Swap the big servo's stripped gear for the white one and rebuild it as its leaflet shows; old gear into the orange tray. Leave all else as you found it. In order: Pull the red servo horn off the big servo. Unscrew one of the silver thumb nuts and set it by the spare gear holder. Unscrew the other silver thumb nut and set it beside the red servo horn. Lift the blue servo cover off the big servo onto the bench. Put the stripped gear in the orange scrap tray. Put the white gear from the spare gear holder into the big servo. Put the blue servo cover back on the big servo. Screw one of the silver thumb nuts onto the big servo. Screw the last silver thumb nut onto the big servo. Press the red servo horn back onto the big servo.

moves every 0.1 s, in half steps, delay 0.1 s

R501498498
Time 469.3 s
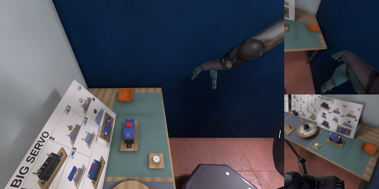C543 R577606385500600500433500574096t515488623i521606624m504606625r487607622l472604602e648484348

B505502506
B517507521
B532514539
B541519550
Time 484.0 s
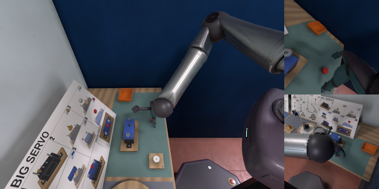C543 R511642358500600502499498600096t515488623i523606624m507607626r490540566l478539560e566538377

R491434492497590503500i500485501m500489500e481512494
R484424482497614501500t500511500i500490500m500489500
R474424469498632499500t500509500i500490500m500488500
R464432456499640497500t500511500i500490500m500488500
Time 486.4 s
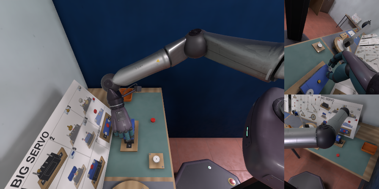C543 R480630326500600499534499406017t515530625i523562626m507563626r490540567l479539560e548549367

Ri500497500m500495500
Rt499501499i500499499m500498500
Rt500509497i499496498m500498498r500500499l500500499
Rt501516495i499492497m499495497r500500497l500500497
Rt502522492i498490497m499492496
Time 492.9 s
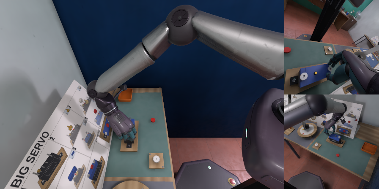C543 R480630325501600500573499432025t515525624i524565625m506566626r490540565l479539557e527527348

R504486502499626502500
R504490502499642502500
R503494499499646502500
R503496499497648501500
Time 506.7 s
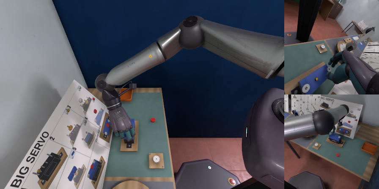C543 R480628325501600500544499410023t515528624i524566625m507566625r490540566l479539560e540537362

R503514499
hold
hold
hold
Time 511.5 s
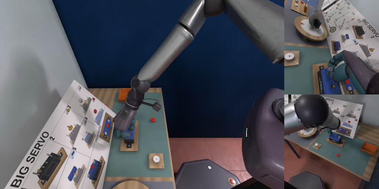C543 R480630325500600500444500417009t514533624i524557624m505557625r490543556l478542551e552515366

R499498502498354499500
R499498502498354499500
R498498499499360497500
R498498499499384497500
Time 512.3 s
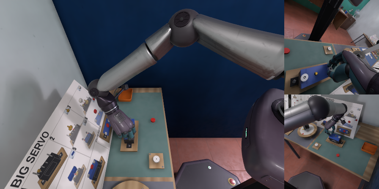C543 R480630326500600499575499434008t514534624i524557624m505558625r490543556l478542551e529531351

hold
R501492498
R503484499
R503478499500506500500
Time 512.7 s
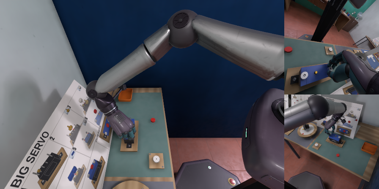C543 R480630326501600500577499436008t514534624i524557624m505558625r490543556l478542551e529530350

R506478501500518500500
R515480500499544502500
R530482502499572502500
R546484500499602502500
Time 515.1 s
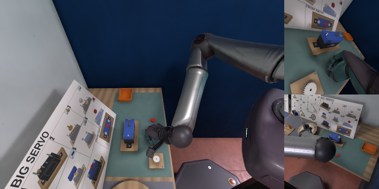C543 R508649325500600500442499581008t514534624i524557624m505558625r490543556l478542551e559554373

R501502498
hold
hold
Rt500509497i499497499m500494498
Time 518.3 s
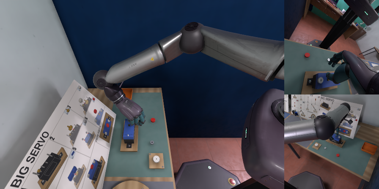C543 R487625341501600500583499444026t515527625i524567625m506567625r490540566l479539560e543543364

R473516528499588502500e541536526
R487520516501556503500e529530519
R496524505
R501522503
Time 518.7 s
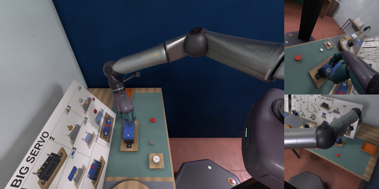C543 R481628347501600499539499408026t515527625i524567625m506567625r490540566l479539560e549548368

R503514499
R502506501500500500500
R503500499
hold
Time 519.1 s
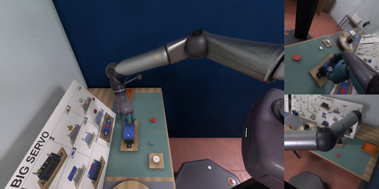C543 R480631347500600499534499406025t515527625i524567625m506567625r490540566l479539560e550550369

hold
Rt500505500i500497501m500496501
R501500498
Rt500505500i500496500m500496500
Rt500505500i500493500m500494500
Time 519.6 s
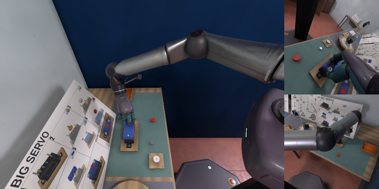C543 R480630347500600499535499406019t515531625i524566626m506563626r490540566l479539560e550550369

Rt500505500
Rt500500499i500494500m500495500
Rt500500499i499492499m500499499
Ri499493499
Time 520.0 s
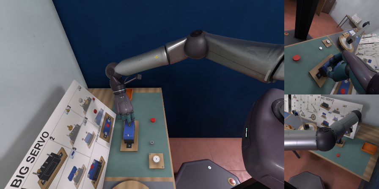C543 R480630347501600499535499406012t515532625i524560626m506559626r490540566l479539560e550550368

Rt501510498i499496498m500496498r500501499l500500499
Rt501518495i498494497m500493497r500500497l500500497
Rt502524492i498491496m500490496l501500497
Rt502521492i498490496r500500497
Rt502520493m499490496r500500497l501501498
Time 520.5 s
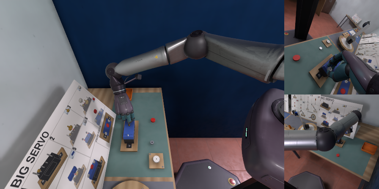C543 R480630347501600499535499406009t515534624i524558625m506558625r490540564l479539557e550550368

Rr500500497l501500498
Rt501520493r500500497l500500498
Rr500500497l500500498
hold
Rr500501497l500501498
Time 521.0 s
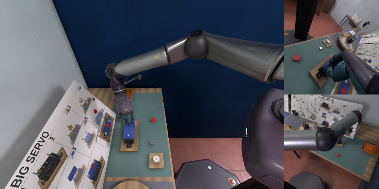C543 R480631347500600499535499406009t515534624i524558625m506558625r490540559l479540554e550550369

R502500501500490500500
R502500501500472500500
R502502501500438500500r499501499l500501498
R503502499502402501500
R503502499502372501500
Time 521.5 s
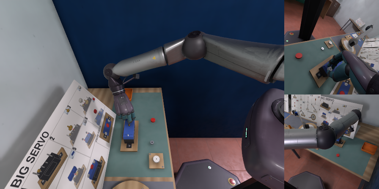C543 R480631347500600499548499412008t515534624i524558625m506558625r490541557l479541552e546550366

R503502499502358501500i498491497r500502499
R502502501501352498500
R502502501501352498500
R502502501501352498500
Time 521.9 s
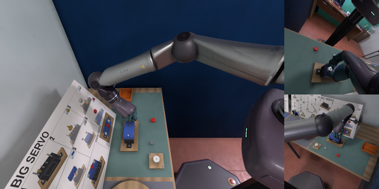C543 R480631347500600500595500470008t516534624i524558625m506558625r490543556l478542551e534547356

R502502501501352498500
R502502501501352498500
R502502501503350499500
R502502501500350500500t499520493e527434523
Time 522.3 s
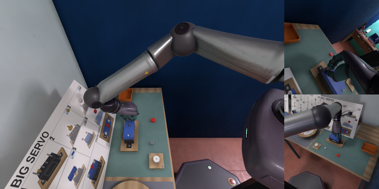C543 R480630347500600500585500552008t516534624i524558625m505558625r490543556l478542551e532538354

R503502503500352500500
R503502503500352500500
R502502501502352501500e560434539
R502502501502352501500
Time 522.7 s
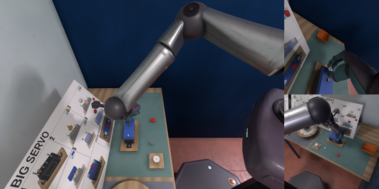C543 R480630347500600500516500599008t515534624i524556625m505558625r490543556l478542551e537526358

R504502502502352501500e581446546
R504502502500350500500
R504502502500350500500i499494498e587460542
R504502502502350501500
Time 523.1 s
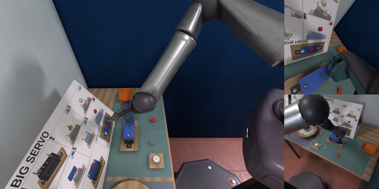C543 R480630347500600500435500576008t515533625i524556625m505557625r490543556l478542551e549516365

R502502501501352503500
R502502501501352503500
R502502501499350502500
R501502503499350502500e485520500
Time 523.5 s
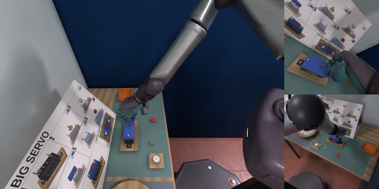C543 R480630347500600500400500501008t516533625i524556625m506556625r490543556l478542551e559509368

R502502501500350500500
R502502501500352500500
R502502501500352500500t498522492m500493496
R502502501500352500500
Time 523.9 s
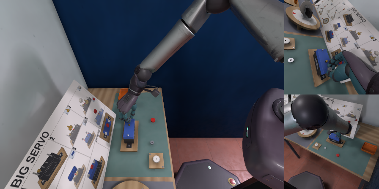C543 R480630347500600500435500424008t516533625i524556625m506556625r490543556l478542551e554513368

R502502501500352500500
R502502501500352500500
R500502500501352498500
R501502498501368498500
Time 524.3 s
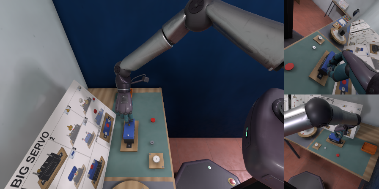C543 R480630347499600500515500401008t515534624i525557625m506558625r490543556l478542551e541525361

R501502498501394498500t500519493i497492497m500489496
R501502498499430497500
R503502499501462498500
hold
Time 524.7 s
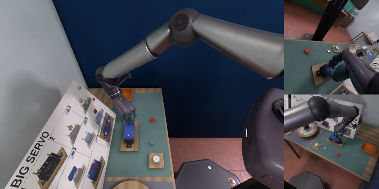C543 R480630347500600499572500431009t514535624i524558625m506558626r490543556l478542551e530531351

R503502499
hold
hold
Rt500510497i499495499m500494498
Rt500499500i500499500m500499500
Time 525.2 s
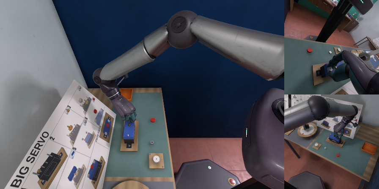C543 R480630347501600500577499436010t514534625i524558626m506559626r490543556l478542551e529531350

Rt500498500i500502500m500502500
Rt500496500i500504500m500504500
Rt500494500i500508500m500508500r500499502l500499501
Ri500509500m500508500r500497503l501498505
Rt501497500i500508500m500507500r500498506l500499504
Rt501500500i500506500m500505500r500499504l501498504
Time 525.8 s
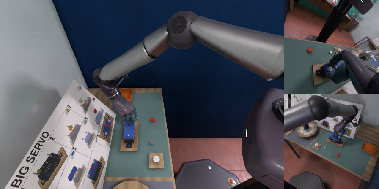C543 R480631347501600500577499436021t514528625i524563625m506565625r490542557l478540552e529531350

Rl500499504
Rt500501500m500501500r500500502l501499504
R503496499500510500500r500500502l500501503
R503490499500528500500i500501500m500499500r500500502l500500502
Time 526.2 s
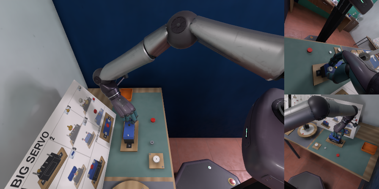C543 R480631347501600500577499436026t515528625i524568625m506569625r490541562l478539558e529531350

R502486501499562502500r500500502l500500501
R504484502499598502500i500497500m500498500r500500502
R504486502499626502500r500500502
R504490502500642500500
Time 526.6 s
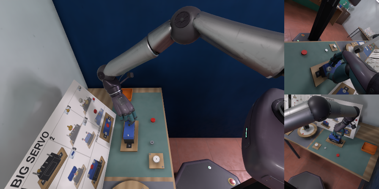C543 R480629347500600500555500416025t515528625i524568625m506568625r490540565l478539560e533528355

R502492501497648501500m500499500
R502496501497648501500e591430546
R502496501499648502500
R502498501499648502500
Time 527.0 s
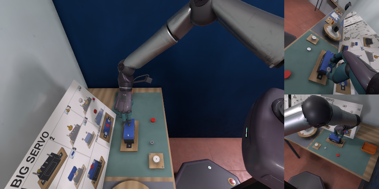C543 R480628347500600500475500403023t515528625i524566625m506566625r490540566l478539560e548518365

R504498500499648502500
R504498500499648502500
R504498500500648500500
R504498502500648500500e501498498
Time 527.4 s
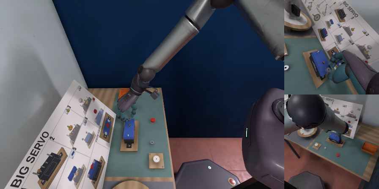C543 R480628347499600499410499456023t515528625i524566625m506566625r490540566l478539560e559508368

R506498502503648499500
R506498501503648499500e452526484
R505498498503648499500
R505500498501648498500e415546464
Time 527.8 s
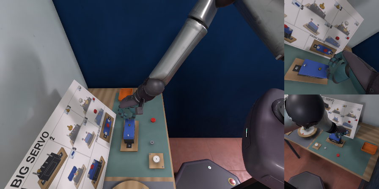C543 R480628347499600499408499540023t515528625i524566625m506566625r490540566l478539560e556509367

R505500498501648498500
R505500498501646498500e413558454
R504500495502646496500
R504498495502646496500e432572460
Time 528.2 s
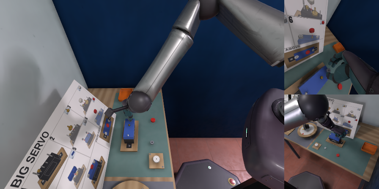C543 R480628348499600499470500596023t515528625i524566625m506566625r490540566l478539560e543516361

R502498494502648496500
R502498494501648498500
R502500496501648498500
R503500497498648499500
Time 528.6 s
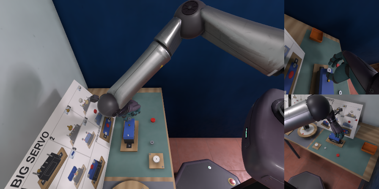C543 R480628347500600501553500585023t515528625i524566625m506566625r490540566l478539560e533527355

R503500499498646499500
R503498499498646499500
R502498501498646499500
R502498501500646500500
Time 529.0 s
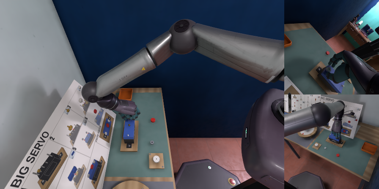C543 R480628347500600500599500515023t515528625i524566625m506566625r490540566l478539560e531538353

R504500502500646500500
R504500502500646500500
R504500502497632501500
R502504501497604501500
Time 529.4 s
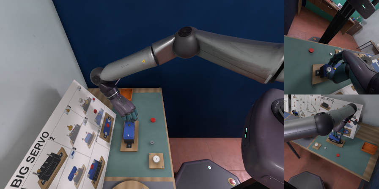C543 R480628347501600501576500435023t515528625i524566625m506566625r490540566l478539560e538544360

R502508501497570501500
R501514498499536502500
R501512498
R501508498
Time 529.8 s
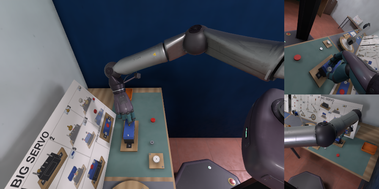C543 R480630347501600499536499407023t515528625i524566625m506566625r490540566l478539560e548546368

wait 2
Rm500501501
hold
Rt500505500i500496500m500496501
R503500499
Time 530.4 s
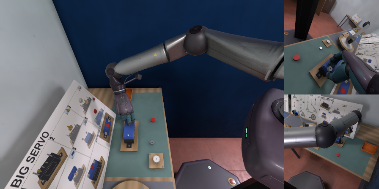C543 R480631347500600499535499406023t515528625i524566625m506565625r490540566l478539560e548546368

Rt500505500i500496500m500495500
Rt500505500i500495500m500495500
Rt500500499m500495500
Ri500495500m500495500
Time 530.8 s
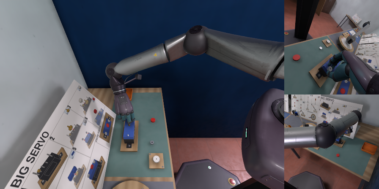C543 R480630347500600499535499406013t515532625i524561625m506560626r490540566l478539560e548546368

Rt500506498i499499499m500498499
Rt501515497i499496499m500496498r500500498l501501498
R504500502t502522493i498493497m500493496r500500497
Rt502522493i498491497m499491496l501500497
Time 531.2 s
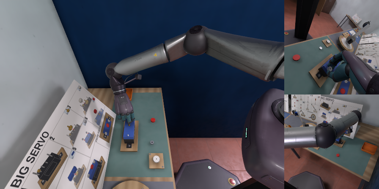C543 R480630347500600499535499406011t515534624i524560625m506558625r490541565l479539559e548546368

Ri498490496m499490495r500500497l501500497
Rr500500497
R503500499l500500498
Ri499491497m500491496r500500497l500500498
R503500499500498500500
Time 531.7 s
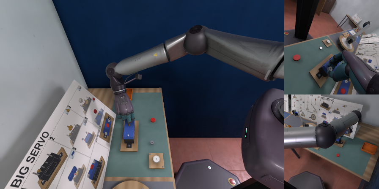C543 R480631347500600499535499406009t515534625i523559625m506558625r490540561l479539555e549546368

R503500499500482500500r500501497l500501498
R503500499500458500500
R503500499500418500500
R503500499500386500500r499501498l500501498
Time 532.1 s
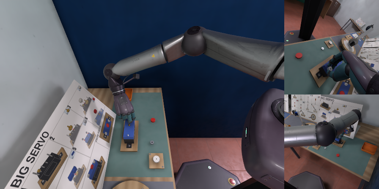C543 R480631347500600499547499412009t515534624i524559625m506558625r490541558l479540553e546546367

R503500499500364500500
R503500499503354499500
R503500499503352499500
R503500499501352498500
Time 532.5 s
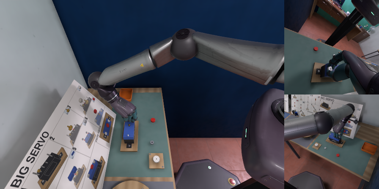C543 R480630347500600500595500470009t516535625i524559625m506558625r490542556l478541551e534544357

R504500500501352498500t499520492r500501500l500501500
R504500502501350498500
R504500502501350498500e508442506
R504500502501352498500
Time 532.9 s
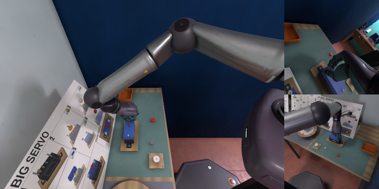C543 R480630347500600500585500553008t517535624i524559625m506558625r490542556l478542551e530536352

R503500503503352499500
R503500503502352501500
R503500503500352500500e551434533
R503500503500352500500
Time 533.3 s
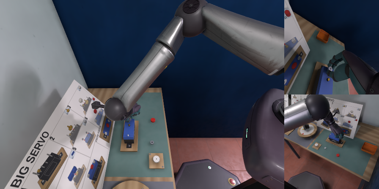C543 R480630347500600501515499599008t516534624i524558625m506558625r490543556l478542551e535525355

R501500503500352500500e571444542
R502500501502352501500t499521493i499494498
R502500501501352503500e585458545
R502500501501352503500
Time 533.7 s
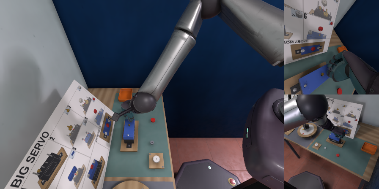C543 R480630347500600500435500576009t516534624i524557625m506557625r490543556l478542551e546514362

R502500501499352502500
R502500501501352503500
R502500501501350503500
R502500501501350503500e513526516
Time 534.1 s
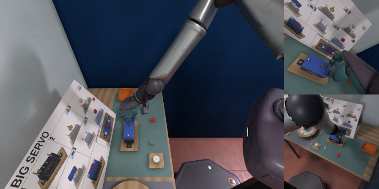C543 R480630347500600500400500501009t516533625i524557625m506557625r490543556l478542551e557508367

R502500501500350500500
R500500500499352502500
R500500500499352502500t498521492
R502500501500352500500
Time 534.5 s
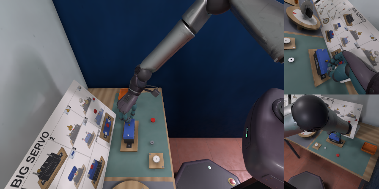C543 R480631347499600500435500424009t516534625i524558625m506557625r490543556l478542551e557513369

R502500501500352500500
R501500498499352497500
R503500499499352497500
R503500499501358498500t503520493i498492497
